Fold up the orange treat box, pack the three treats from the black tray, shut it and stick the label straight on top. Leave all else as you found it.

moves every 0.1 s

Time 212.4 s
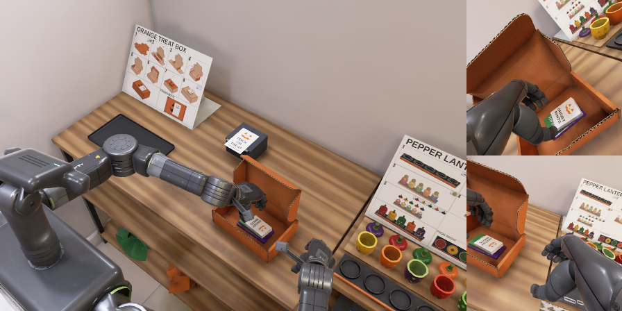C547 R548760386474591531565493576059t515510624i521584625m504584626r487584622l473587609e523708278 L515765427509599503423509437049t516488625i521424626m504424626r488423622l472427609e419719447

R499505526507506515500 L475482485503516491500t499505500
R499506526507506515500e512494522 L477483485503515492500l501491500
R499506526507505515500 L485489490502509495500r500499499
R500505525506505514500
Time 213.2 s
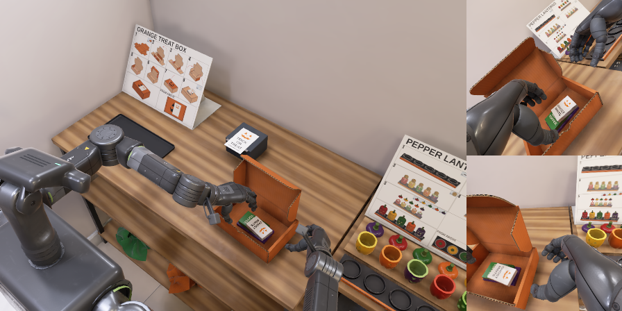C547 R547764403451574546573505568059t515509624i521584625m504584626r487584622l473587609e529707292 L507759422522598504414521453063t515492625i521414626m504415626r488414621l473412609e409719455

hold
L499499500
hold
R497499501
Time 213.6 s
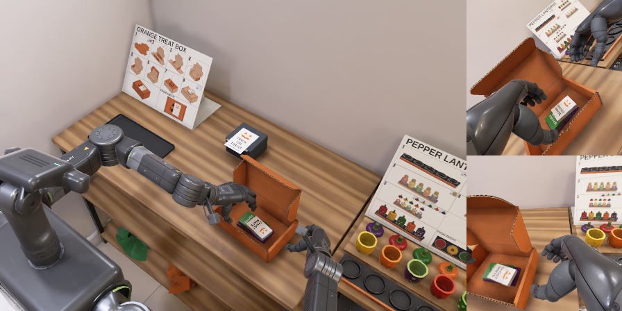C547 R547764403451574547573505568059t515509624i521584625m504584626r487584622l473587609e529707291 L507759422521598504414521453063t515492625i521414626m504415626r488414621l473412609e409719455

hold
hold
hold
R489503508500498500500 L498479496501498498500t500495500i500505500m500506500r500506500l500505500e504486499
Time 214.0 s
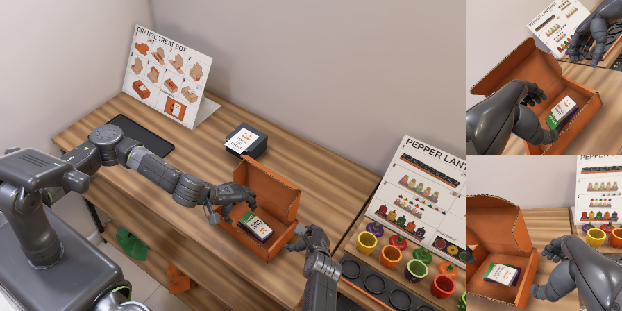C547 R547764403451574547573505568059t515509624i521584625m504584626r487584622l473587609e529707292 L506759422521598504414521453063t515492625i521414626m504415626r488414621l473412609e409719455

R481510516 L498458494501495497500t500489500i500511500m500511500r500511500l500511500
R479516517500498500500 L500449497502494496500t500494500i500507500m500507500r500507500l499507500
R482520514500498500500 L504451504502494496500t500491499i500504500m500502499r500505500l499505500
R489519508 L509453511501494496500t500500499i500502500m500503500l500501500e507475494
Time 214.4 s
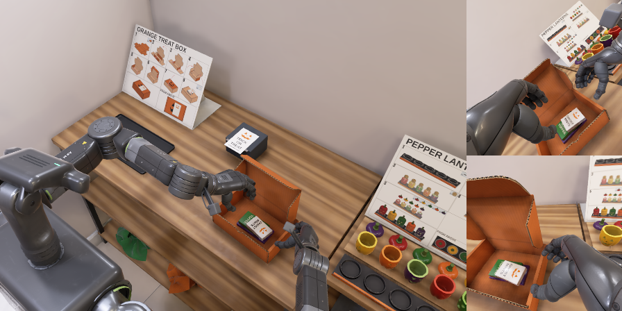C547 R540771409450574545571505571059t515509624i521584625m504584626r487584622l473587609e531707298 L508740421526596508419527447046t515483624i521423626m504423626r488423621l472421609e412709454

R496516503 L512456516501494496500t500497500i500503500r500503500l500502500e506476494
R498514500500500499500 L517462523502494496500t500490499i500507499m500504499e507481493
R497515499 L522472528502494496500t500499501i500502500m500501500e510488491
R497516499t498502501 L527484534501494495500t500495499i500503499m500502499l500501500e511495491
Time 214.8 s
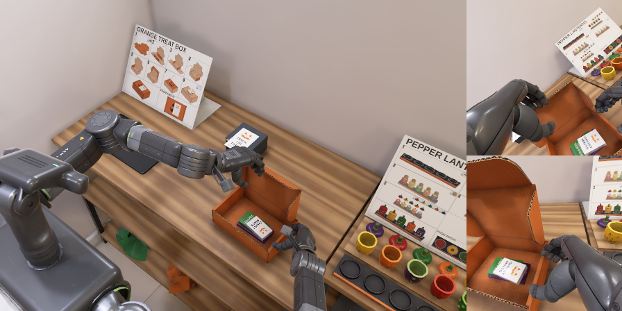C547 R539774410450574546570504571060t518508624i522583625m504584626r487584622l473587609e532709300 L515724430530594513426532441034t515476624i521428625m504427625r488426621l472423609e415701451

Rt496502501 L530494537501493495500t500504500i500498500m500499500e512500490
Rt495502501 L530502538502494496500t500502500e513502489
R496515500i497501500 L530507537502494496500e513496487
Rt494503501 L524520531502494495500e513503489
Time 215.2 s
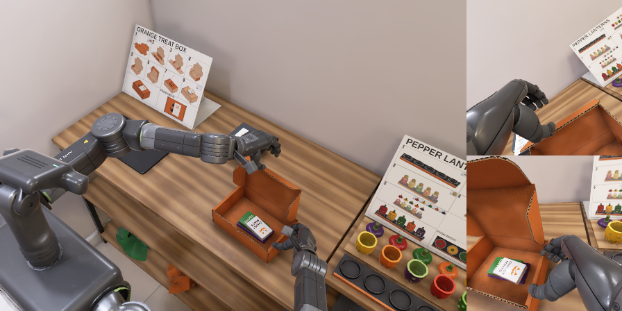C547 R539774410449573545570504571060t518508624i523583625m504584626r487584622l473587609e532709300 L528724446534592517433537435038t515480624i521427625m504426625r488426621l472424609e420700447

Rt493503500i496501500 L517529522502494495500e510514492
Rt492503500 L508524513501496497500
Rt492503500i496501500 L501510504
Rt492504500 L492504493499500500500
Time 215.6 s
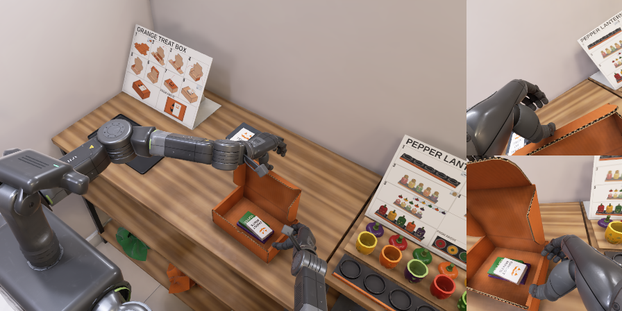C547 R539774410449573545570504571060t517508625i522583625m504584626r487584622l473587609e532709300 L533732452537591521439541432039t515480624i521426625m504426625r488426621l472424609e422704445

Ri496502500 L484507485497500502500
Rt492505500 L481509481495500504500
L481510480495500505500
Rt492505500 L482512480495500505500t499503500e495500504
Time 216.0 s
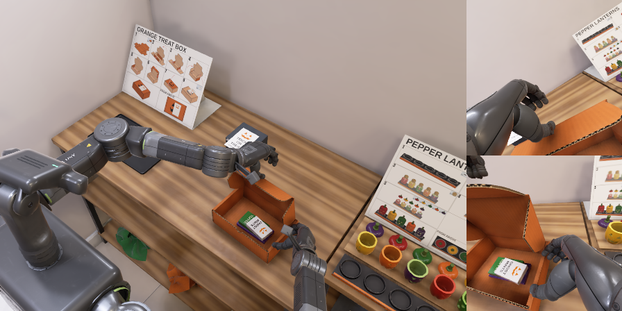C547 R539774410449573545570504572060t516509625i521584625m504584626r487584622l473587609e532709300 L525735443533593516438534430036t516477624i521426625m504426625r488426621l472424609e419706448

L482514481494500506500t499505501
L483516482494500506500
Rt491505499 L483518483495500505500t499506501
Ri498501500 L484520483495500504500
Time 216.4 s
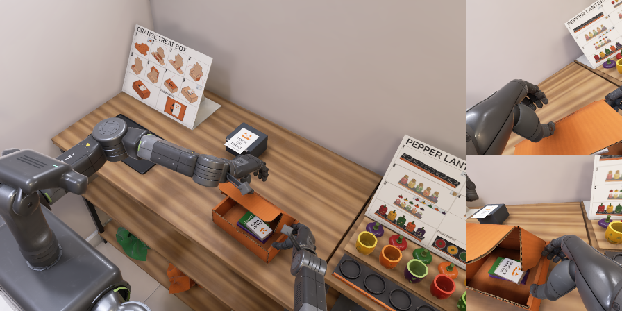C547 R539774410449573545570504572060t516509625i521584625m504584626r487584622l473587609e532709300 L517742435526596509435524428038t515479624i521426625m504426625r488426621l472424609e418707449

L484521484495500504500t499505500
L484521484496500504500e498507502
L486519486497500503500
L492512492
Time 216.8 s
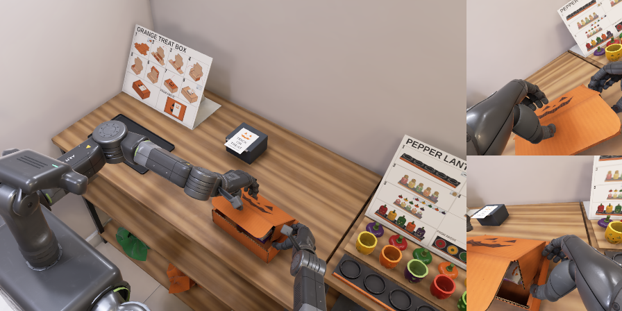C547 R539774410449573545570504571060t516509624i521584625m504584626r487584622l473587609e532709300 L510750427522598503434517426041t514482624i521426625m504426625r488426621l472424609e416711451

Rt490505500 L497505498t501501500
Lt501501501
Rt490506500 Lt501500501
Rt490506499
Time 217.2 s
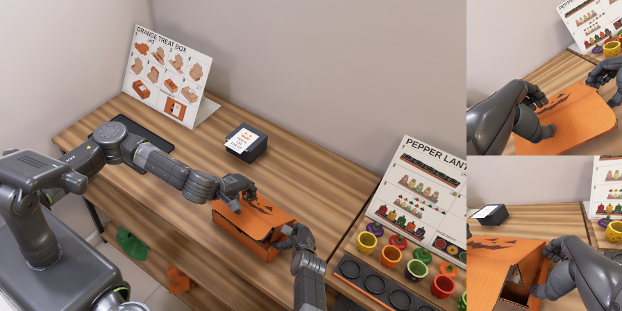C547 R539774410449573545570505571060t516509625i521584625m504584626r487584622l473587609e532709300 L509752426521598503434516426041t515482625i521426625m504426625r488426621l472424609e416712451

Ri498501500 Lt501499500
L500500501
Rt489506499 L495501495503500497500t501499500
L492503491507500494500t500499500
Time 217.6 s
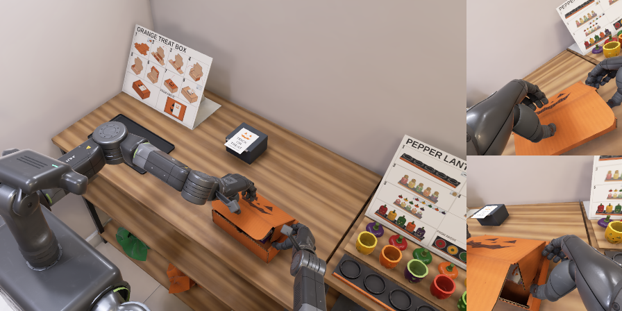C547 R539774410449573545570504571060t516509624i521584625m504584626r487584622l473587609e532709300 L509751425523597504435518427040t515481625i521426625m504426625r488426621l472424609e416712451

L493505493510500491500t500499500
L496505498512500489500
L498506499514500488500e502503498
Ri499500500 L499507500514500488500e504503496
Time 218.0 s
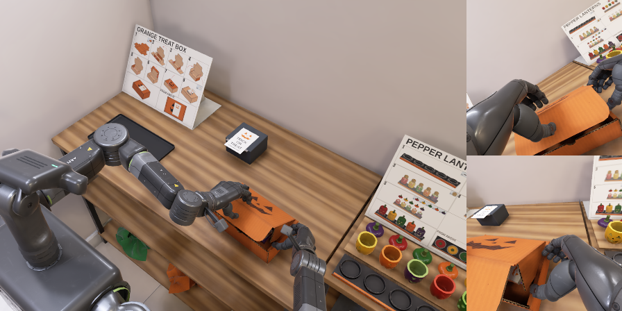C547 R539774410449573545570505571060t516509624i521584625m504584626r487584622l473587609e532709300 L507753423537591521439541432039t516480625i521426625m504426625r488426621l472424609e416714451

Rt488506499 L500507500514500487500e505507495
L500508502513500488500e505509495
Rt488507499 L502512504511500490500t500500499e505510495
L505516507506500494500
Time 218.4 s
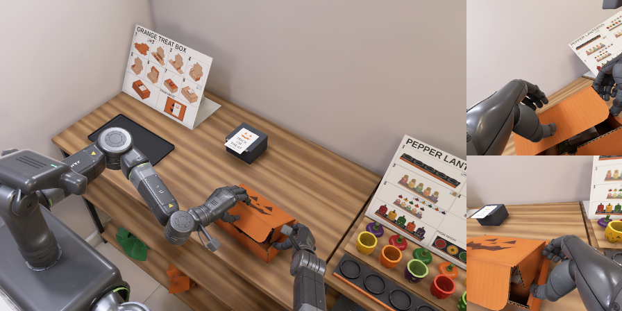C547 R539774410449573545570505571060t516509624i521584625m504584626r487584622l473587609e532709300 L507755423551578537448562442039t515481625i521426625m504426625r488426621l472424609e418716449

L508516510499500501500
Rt487507499 L509514512494500505500t500499500
L506509510495500504500
L503506506
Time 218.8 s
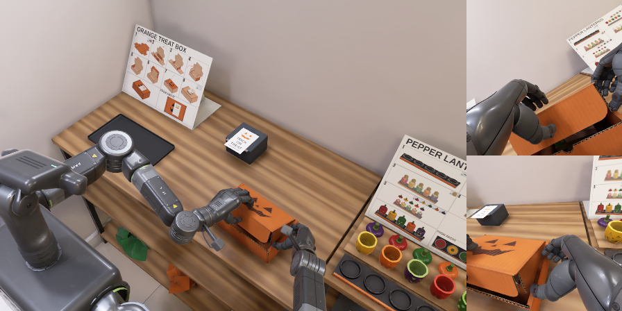C547 R539774410449573545570505571060t516510624i521584625m504584626r487584622l473587609e532709300 L509760425549581533446558439041t515482624i521426625m504426625r488426621l472424609e417719449

Ri498499500 L501508503501499500500t500497500
L499512501502499499500t500496500
L498513501501500499500
Rt486507499 L498513500499500500500e501504498
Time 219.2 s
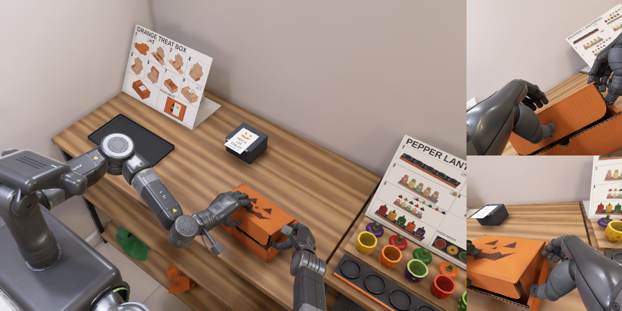C547 R539774410449573545570505571060t516510624i521584625m504584626r487584622l473587609e532709300 L508764424549580534446559440040t515481624i521426625m504426625r488426621l472424609e417721449

L497513499t500497500
L497512499501499500500
Ri499499500 L498508500
Rt486507498 L500504501500500500500m499501500
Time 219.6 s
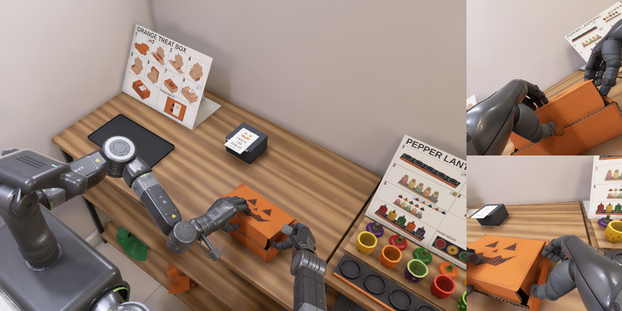C547 R539774410449573545570505571060t516509625i521584625m504584626r487584622l473587609e532709300 L507768423549580535446559440039t515479624i521426625m505425625r488425621l472424609e418723448

Lt500499500m499502500
Lt500499500
L500502502t500500501
Rt486508498 L497502499m500503500
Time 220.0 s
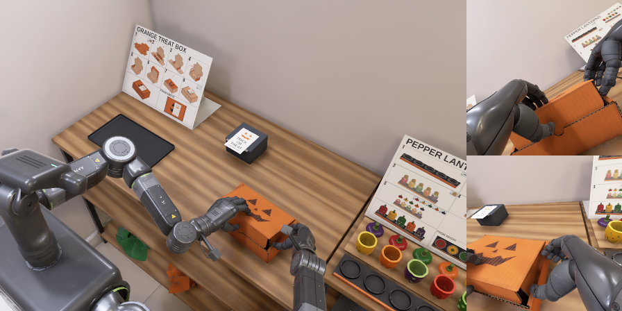C547 R539774410449573546570505571060t516509624i521584625m504584626r487584622l473587609e532709300 L507768422550580535446560440039t515479624i521426625m504424625r488425621l472424609e418723448

L494502496i500501501m500504500
L493502494t500501500
L493503494i500502500m500505499r499501500
L496509497r500501500
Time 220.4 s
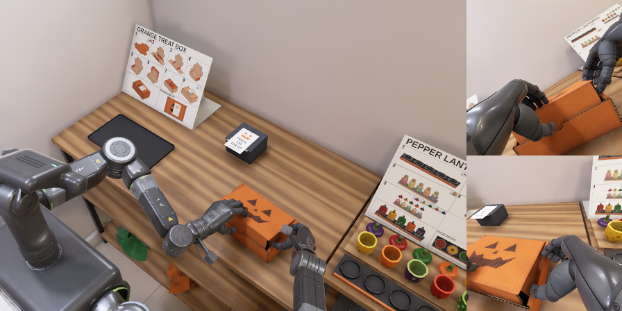C547 R539774410449573546571505571060t516509624i521584625m504584626r487584622l473587609e532709300 L504768420550580535447560440039t515479625i521426626m504424626r488425621l472424609e418724448

Rt485509499 L499516500m500505499e502506497
L501519502e502509496
Ri499499501 L502517502i500499500m500504499e498515497
L501513502e496517498
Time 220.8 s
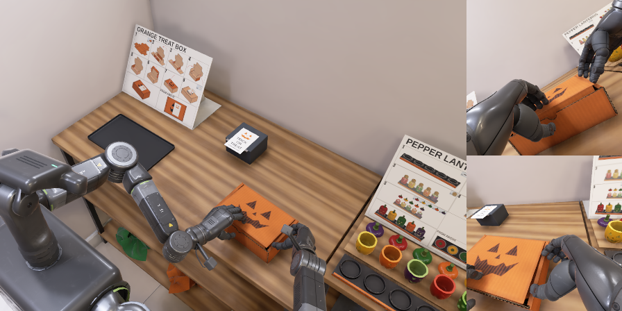C547 R539774410449573545570505571060t515509625i521584625m504584626r487584622l473587609e532709300 L504775419549580535446559440037t515480625i521427625m504428625r488426621l472424609e418729446

L501508502m501501500e496513499
Rt486509498 L500506502e498508499
R498515499t492505499i499501499 L501504502m501500500
R499506498t498507499i500498499m500498499 L501504502
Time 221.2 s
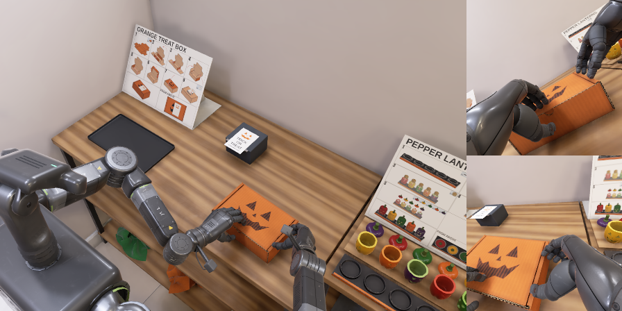C547 R539774410449573546571505571059t516509625i521584626m504584626r487584622l473587609e532709300 L504777419549580535446559440037t515480625i521426625m504428625r488426621l472424609e417732446

R500496497t499509499i500496499 L501502502m500499500
R502486497t499507500 L500499502
R502479498t501495500i500501500m500501500e498492493 L499497502
R500485498m500502501 L499496501m499498501
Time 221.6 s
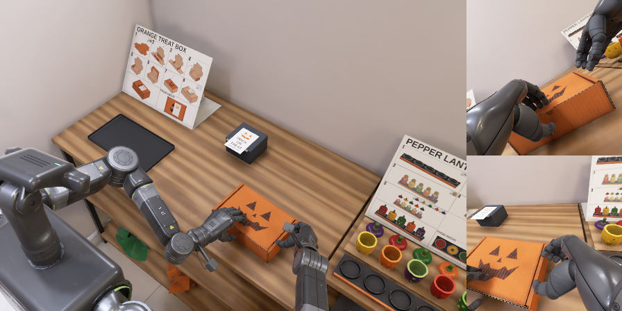C547 R540769409450574544570505571051t515516624i521581625m504582625r487584622l473587609e531707298 L504777420549580534446559440038t515480625i521426625m505428625r488426621l472424609e416732446

L498496500
L498496499
L499496500
hold
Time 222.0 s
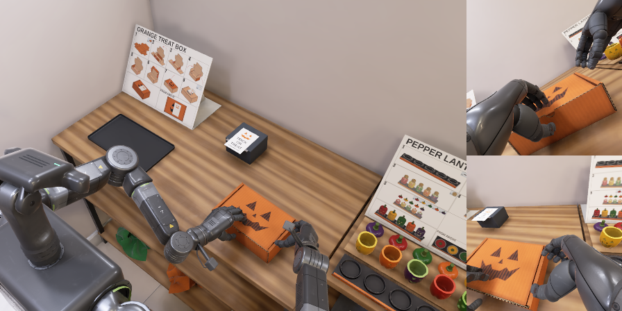C547 R540768409450574545570505571059t515510624i521584625m504584626r487584622l473587609e531706298 L504776420549580534446559440039t515480625i521426625m504426625r488426621l472424609e416732446

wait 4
L498500500
hold
hold
L498496499t500498500i500501500m500501500
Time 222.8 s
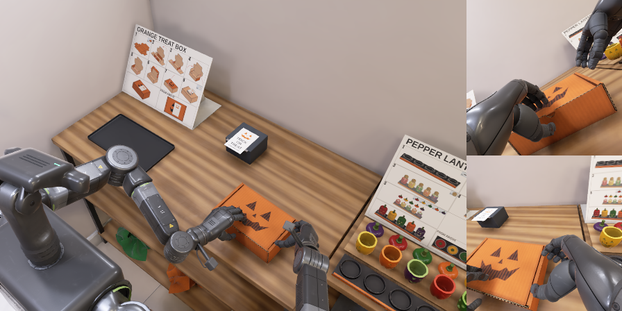C547 R540768409450574545570505571059t515510624i521584625m504584626r487584622l473587609e531706297 L504776420549580534446559440039t515480625i521426625m504426625r488426621l472424609e416732446

L498479499i500502500m500502500r500505500l500505500
L496463502t501490498i500505499m500503499e499481507
L491471520503501498500t500497500i500502500m500502500r500501500l500501500e488479516
L486489540505501497500t500495499i500502500r500501500l500501500e474486524
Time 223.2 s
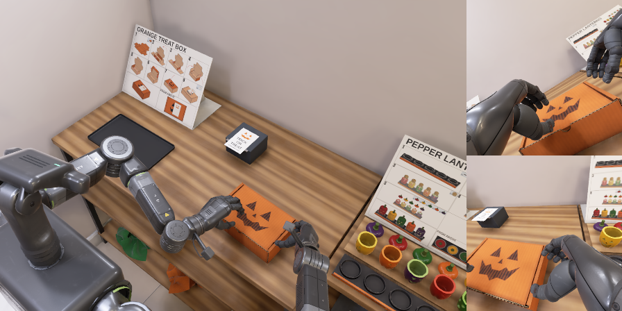C547 R540768408450574545570505571059t515510624i521584625m504584626r487584622l473587609e531706297 L502765425551578536447561442030t515474624i521430625m504429625r488430621l473427609e414726450

L483500552506501496500t501488497i500506499m500504499e466492526
L482501553506501496500t500499500i500501500m500501500e464493524
L482500551506501496500t499505501m500502500e464493521
L483500550507501495500i500498501e464494518
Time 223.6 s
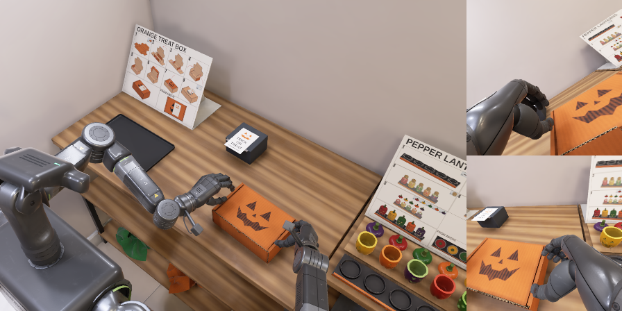C547 R540768409450574544570505571059t515510624i521584625m504584626r487584622l473587609e531706297 L495765448556572542450569449027t515472624i521431625m504431625r488431621l472428609e399722461

L483500550507502495500e465495515
L483501551506501496500e465496513
L482501552506501496500e467497510
L484501551506501496500e472499507
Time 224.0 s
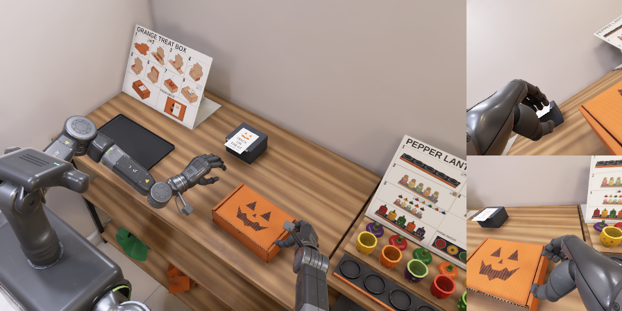C547 R540768409450574545570505571059t515510624i521584625m504584626r487584622l473587609e531706297 L488766470561564547453577457029t515475624i521431626m504432625r488431621l472428609e384720466

L489504551507501496500e480503504
L497509549506501495500e491508501
L510517545506501495500e507515496
L519521537506501496500e520521492
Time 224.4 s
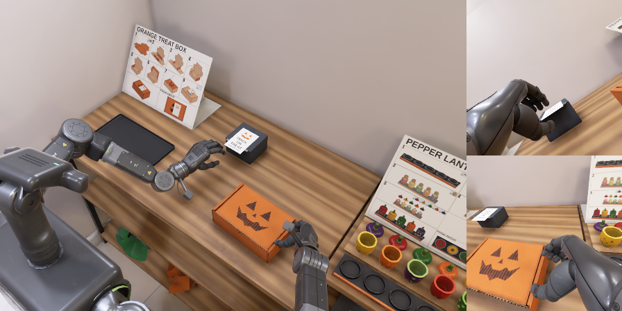C547 R540768409450574545570505571059t515510624i521584625m504584626r487584622l473587609e531706297 L490771491565555552458583465029t515475624i521431626m504432625r488431621l472428609e380724467

L515513521504501498500
L505504506
hold
hold
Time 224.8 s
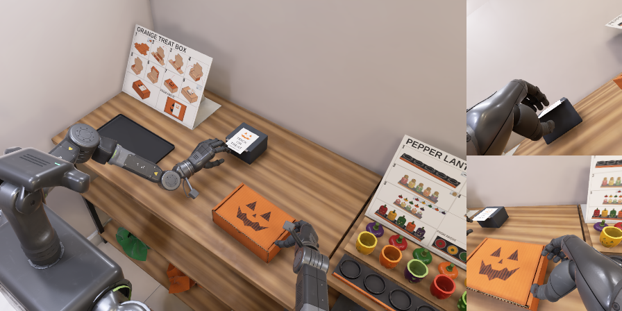C547 R540768409450574545570505571059t515510624i521584625m504584626r487584622l473587609e531706297 L492774494566553553458585467029t515475624i521431626m504432625r488431621l472428609e384727465

hold
hold
L500499500
L500498500
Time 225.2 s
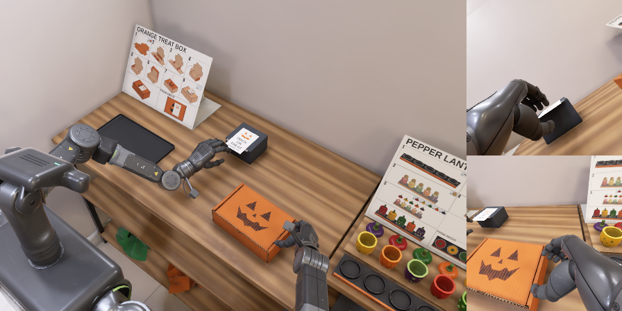C547 R540768409450574545570505571059t515510624i521584625m504584626r487584622l473587609e531706297 L493774494566553553458585467029t515475624i521431626m504432625r488431621l472428609e384727465

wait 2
L499499500
hold
L502500504
L507500510
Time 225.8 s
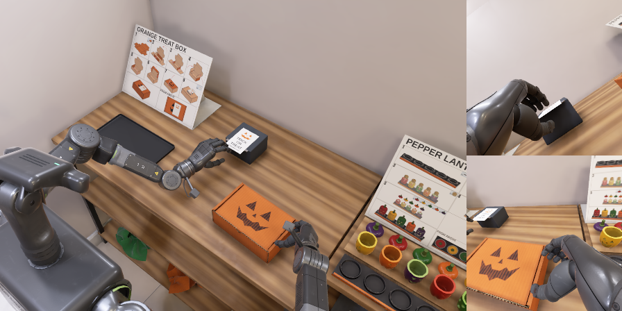C547 R540768409450574545570505571059t515510624i521584625m504584626r487584622l473587609e531706297 L493774495566553553458585467029t515475624i521431626m504432625r488431621l472428609e384728465

L511500514
L512500516
L512500517e516502494
L512500516e517502493
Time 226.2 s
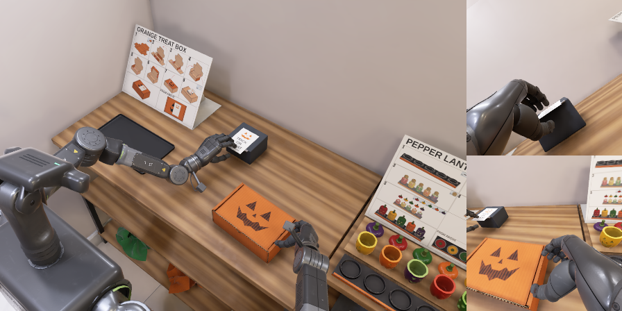C547 R540768409450574545570505571059t515510624i521584625m504584626r487584622l473587609e531706297 L499774502566553553458585467029t515475624i521431626m504432625r488431621l472428609e390729463

L509499512e513503495
L503500506
hold
hold
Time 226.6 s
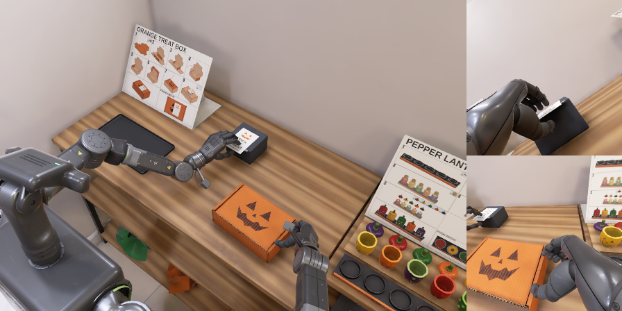C547 R540768409450574544570505571059t515510624i521584625m504584626r487584622l473587609e531706297 L502775505566553553458585467029t515475624i521431626m504432625r488431621l472428609e393730462

hold
hold
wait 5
Lt500494500i500506500m500505500r500504500l500505500
hold
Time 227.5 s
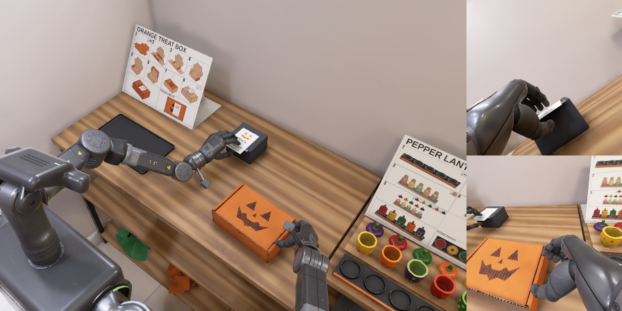C547 R540768409450574545570505571059t515510624i521584625m504584626r487584622l473587609e531706297 L501775505566553553458585467024t515473624i521434626m504434625r488433621l472431609e393730462

Li500506500m500505500r500505500l500505500
Lt500495500i500506500m500505500r500504500l500506500
Lt500496500i500506500m500505500r500504500l500506500
Lt500496500i500506500m500505500r500505500l500506500
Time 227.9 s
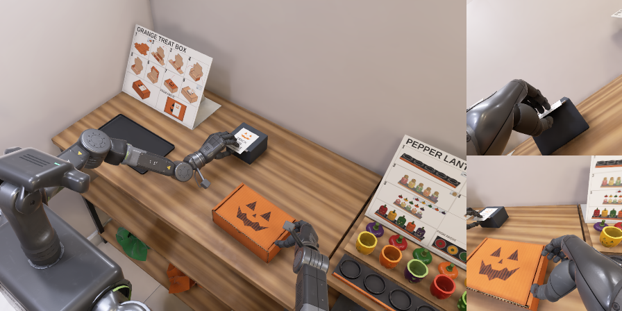C547 R540768409450574545570505571059t515510624i521584625m504584626r487584622l473587609e531706297 L501775505566553553458585467011t515467624i521442626m504440625r488438621l472438609e393730462

Lt500495500i500507500m500505500r500505500l500506500
Lt500495500i500507500m500505500r500505500l500506500
Lt500495500i500502499m500505500r500505500l500506500
Lt500498500i500501499m500505500r500505500
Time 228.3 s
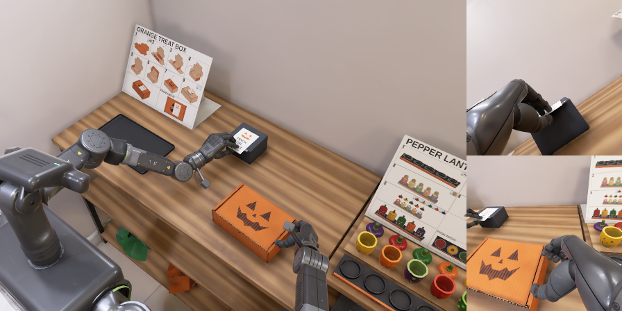C547 R540768409450574545570505571059t515510624i521584625m504584626r487584622l473587609e531706297 L501774505566553553458585467003t515464625i521446627m504445626r488444622l472445610e393730462

Lt501494498i499507498m500501499r500508500l500506500
Lt502485495i499510497m501502498r500508500
Lt503477491i499513495m501504497
Lt502478491r501504498
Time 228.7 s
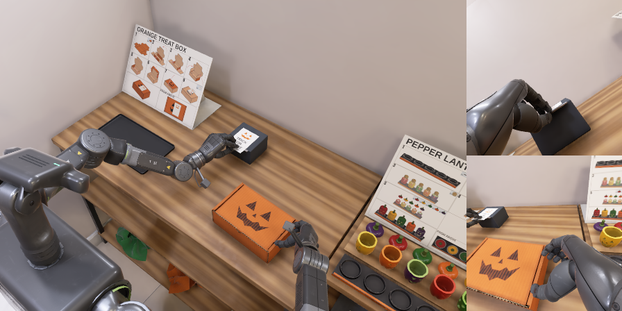C547 R540768409450574545570505571059t515510624i521584625m504584626r487584622l473587609e531706297 L501773505566553553459585468000t515460624i522447627m504447624r487449623l472450610e393729462

Li498516494m500505498r501506497
hold
Li498517493r501505498
L498503500l500501500
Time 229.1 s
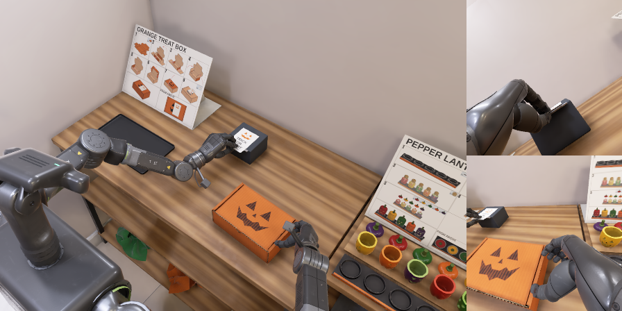C547 R540768409450574545570505571059t515510624i521584625m504584626r487584622l473587609e531706297 L502773505567552553459585468000t514459624i517448626m504447624r487450622l472450610e393729462

hold
R498490500500498499500t500507500i500494500m500494499r500494500l500495500 L496502497
R498476499500495498500t500512500i500488500m500489499r500489500l500489500 L492500493
R497471498499492496500t500513500i500488500m500488500r500488500l499489500 L488498488499500500500
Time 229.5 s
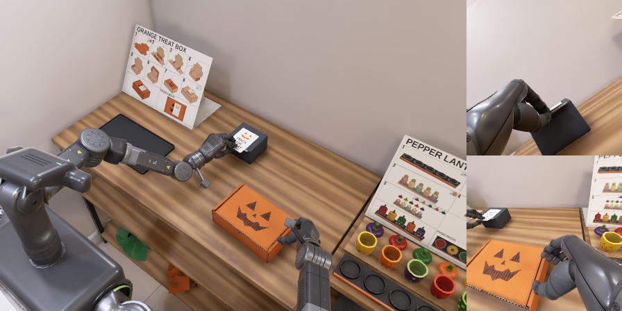C547 R541763409449575542567504574043t515518624i521575625m504576625r487576622l473579609e531706296 L501773505566552553459585468000t514459624i516447626m504447625r487449623l472451610e392729462

R496477498499487493500t500511500i500488500m500489500r500488500l499489500 L485497484i503517493r501506497
R495486499499484491500t500509500i500489500m500489500r500488500l500489500 L484492482
R496490500499483491500t500509500i500489500m500488500r500488500l500488500 L485485482t502481492i503515494r500504498e486487507
R498492503499483491500t500509500i500495500m500489500r500494500 L488479486e488483507
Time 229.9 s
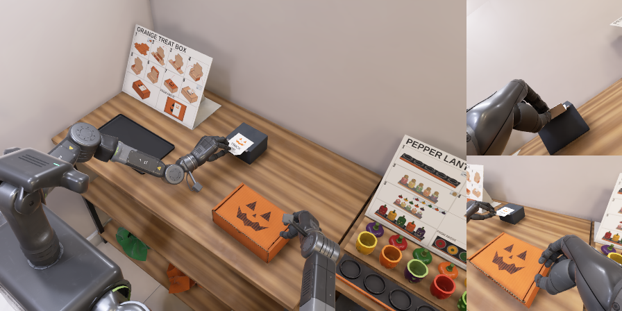C547 R539757408451582529548498588017t515530624i521562625m504562625r487562622l472564609e531706297 L495769498567553553459585467000t516458623i518448626m504448624r488455620l472451610e386726465

R500493506499483491500t500508500i500495500m500495500r500495500l500494500 L489479488e487484506
R499495507499483490500t500503500i500496500m500497500 L489479488e486486505
R498496508499483490500i500498500m501500500l500498500 L488477487e486486505
R497498507499483491500t500505499i499497499m500497500 L494481479501500499500e494491502
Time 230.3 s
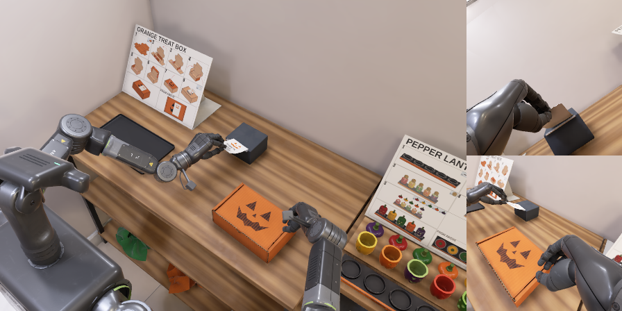C547 R539756410457589516524494597009t515534624i521558625m504558625r487558622l472560609e533705304 L491760492566553553459585467000t516458623i520448626m504448624r488454620l472451610e380720467

R498500508499483491500t500501500i500499500m500499500 L505487466502501498500e509500498
R499501508499484491500t500503499i500498499 L514492457502501497500e519505495
R499503507498483491500t500499500i500500501m500501500 L516494453502501496500e524508493
R499502507499483491500i500501500 L515493454503501496500e525508492
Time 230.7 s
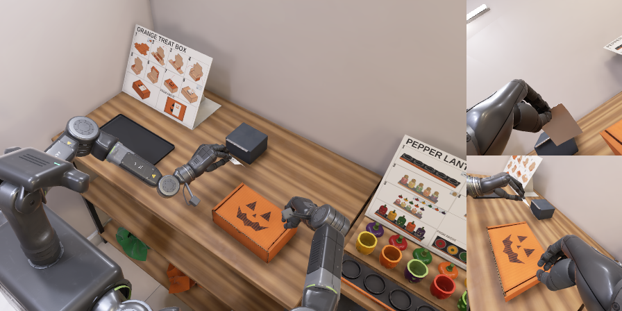C547 R540757413467594505498495600005t515537624i521557625m504557625r487558622l472560609e534705313 L497756474569548554462588471000t516458623i520448626m504448624r488454620l472451610e386720466

R498501508499484490500t500499501 L515493454503501496500e527510490
R498501508499484490500 L515495455503501496500e529512487
R498500508499483491500 L515497454503501496500e530512485
R498502508499483491500 L515499453503501496500e531514482
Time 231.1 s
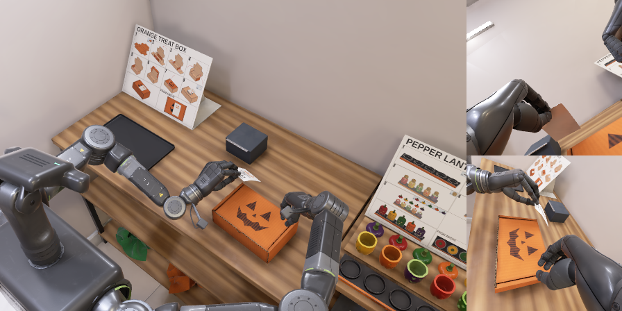C547 R540759416480598497473498596006t515536624i521558625m504558625r487558622l472560609e534705322 L504755454573542555467591475000t516458623i520448626m504448624r488454620l472451610e397725461

R498502508499484491500 L515502454503501496500e531516480
R498501508499484490500 L515503454503501496500e531516477
R499502507498483490500 L515506454503501496500e530517474
R498501507498483490500 L515504453503501496500e530517471
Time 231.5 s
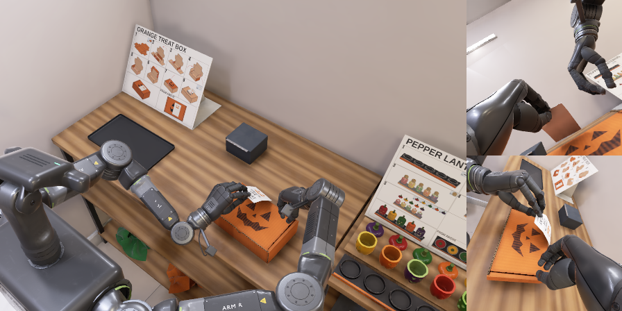C547 R541760420496600492450505587006t515536624i521558625m504558625r487558622l472560609e533705330 L511757434575535556472594480000t516458623i520448626m504448624r488454620l472451610e410732451

R498502507499483491500 L515505454503501496500e525523470
R499501506499487493500 L511503465502501497500e515524476
L505501483
R498498501500499499500 L500499497500500499500
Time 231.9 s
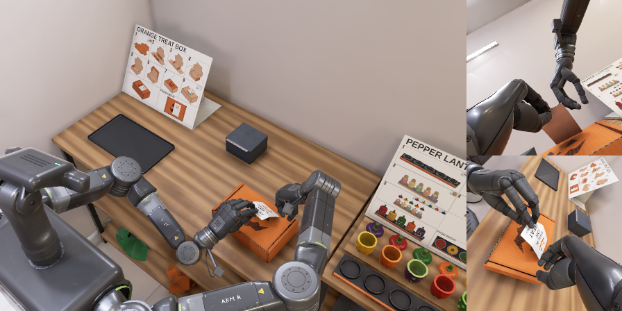C547 R541761421505599490439510578006t515536624i521558625m504558625r487558622l472560609e532704337 L516758423577531556475595482000t516458623i520448626m504448624r488454620l472451610e417739442

hold
hold
L499507498500495500500e501515490
L498515497500491500500e502528480
